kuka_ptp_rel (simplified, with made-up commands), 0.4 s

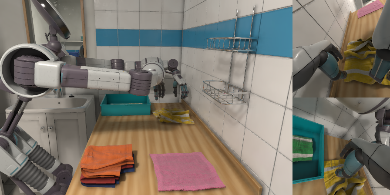R joints 112 6 -86 76 -112 57 -158, 800 274 138, 1 -1 -100, 63 78 0, 56, tips 21 20 153, 30 96 154, 6 96 154. L joints 109 31 -72 42 107 -74 -62, 966 269 138, 0 0 -100, -38 93 0, 54, tips 22 -21 153, 29 -95 155, 6 -96 154. Torso joints 413. Base. Camera 365 -1188 543, 22 94 -26, 97 -22 1

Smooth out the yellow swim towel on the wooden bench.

R: PTP_REL {A1 -2.19, A2 -0.26, A3 -1.30, A4 -1.06, A5 -1.70, A6 -2.24, A7 -0.09}
L: PTP_REL {A1 -2.47, A2 -1.01, A3 0.92, A4 -1.68, A5 -0.70, A6 1.52, A7 -2.02}
L: GRIP(54.3)
